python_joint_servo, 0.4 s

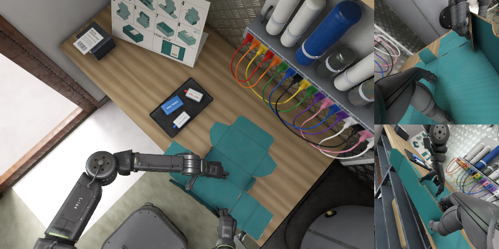R joints 46 48 -73 117 23 -47 46, 486 -78 40, 20 13 -97, 80 55 24, 15, tips 13 29 103, 20 59 105, 5 52 104, -8 34 51, -18 33 46. L joints 66 30 -85 77 77 -40 -9, 587 55 13, 2 -2 -100, -58 81 -3, 81, tips 13 9 104, 20 -90 104, 5 -88 106, -8 -34 55, -18 -33 51. Torso joints 706. Base. Camera 492 118 1059, 16 15 -98, 70 -72 0
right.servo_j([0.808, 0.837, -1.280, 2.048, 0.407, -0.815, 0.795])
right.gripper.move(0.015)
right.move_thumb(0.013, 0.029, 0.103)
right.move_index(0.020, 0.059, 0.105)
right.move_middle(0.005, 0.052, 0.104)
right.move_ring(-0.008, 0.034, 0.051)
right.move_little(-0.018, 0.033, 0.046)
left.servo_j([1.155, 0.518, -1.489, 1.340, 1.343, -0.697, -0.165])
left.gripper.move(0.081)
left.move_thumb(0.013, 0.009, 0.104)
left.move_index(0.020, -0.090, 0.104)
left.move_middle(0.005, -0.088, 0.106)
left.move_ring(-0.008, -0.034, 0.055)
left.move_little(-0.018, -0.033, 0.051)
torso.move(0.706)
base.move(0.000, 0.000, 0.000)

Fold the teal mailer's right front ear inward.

right.servo_j([0.822, 0.831, -1.279, 2.039, 0.427, -0.816, 0.785])
right.gripper.move(0.000)
right.move_thumb(0.014, 0.037, 0.101)
right.move_index(0.020, 0.056, 0.104)
right.move_middle(0.005, 0.049, 0.103)
right.move_ring(-0.008, 0.035, 0.048)
right.move_little(-0.018, 0.034, 0.044)
left.servo_j([1.152, 0.495, -1.497, 1.302, 1.355, -0.714, -0.179])
left.move_thumb(0.013, 0.006, 0.104)
left.move_middle(0.004, -0.097, 0.105)
